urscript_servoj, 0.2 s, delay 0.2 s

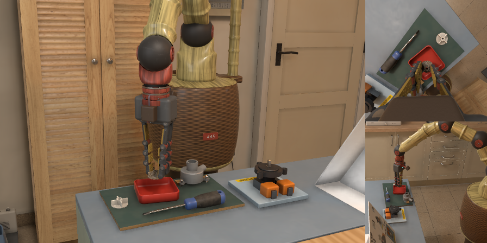R joints 29 37 28 70 1 46 11, 628 -326 84, 0 1 -100, -65 -76 -1, 25. Torso joints 257. Base. Camera 1519 -569 445, -91 32 -26, 32 95 2
servoj([0.5030, 0.6376, 0.4883, 1.2217, 0.0120, 0.7970, 0.1924])
rq_move(207)
set_torso([0.257])
set_base([0.000, 0.000, 0.0000])

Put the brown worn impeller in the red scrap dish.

servoj([0.5104, 0.6546, 0.4903, 1.2108, 0.0054, 0.7853, 0.1887])
rq_move(217)
set_base([0.000, 0.000, -0.0003])
